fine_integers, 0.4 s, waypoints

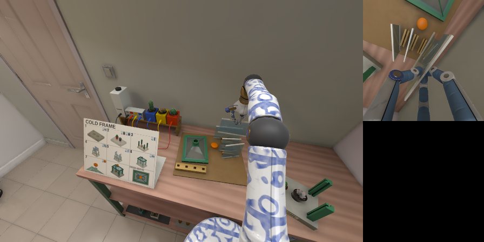R 676 13 224, 13 1 -99, 99 4 13, 0, tips 0 -10 146, 5 4 145, -5 3 146. Base. Camera 23 172 722, 74 19 -64, 25 -97 0
67594,1303,22448,21156,21996,1477,0,0,-991,14576,485,363,14549,-499,344,14611,0,0,0

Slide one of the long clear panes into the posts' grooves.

63500,-2175,26967,22102,21174,1313,3702,0,1759,12675,-2506,-1433,11569,2802,-1638,11416,1,-32,-2
